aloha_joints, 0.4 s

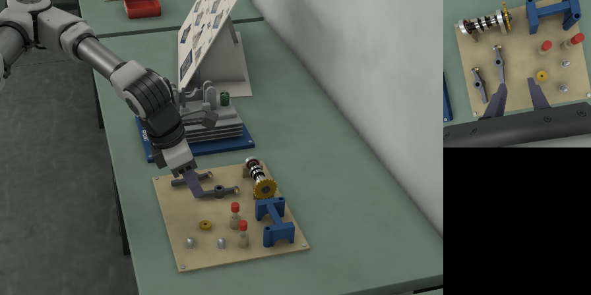R joints -55 92 97 139 113 75 112, 623 -102 924, 33 -11 -94, -33 -95 0, 39. Torso joints 684. Base. Camera 82 -1001 1695, 47 69 -55, 83 -56 -1
[-0.958, 1.614, 1.692, 2.419, 1.966, 1.316, 1.952, 0.35, 0.684, 0.000, 0.000, 0.000]

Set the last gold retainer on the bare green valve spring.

[-0.805, 1.567, 1.736, 2.415, 2.047, 1.351, 1.862, 0.35, 0.687, 0.000, 0.000, 0.000]
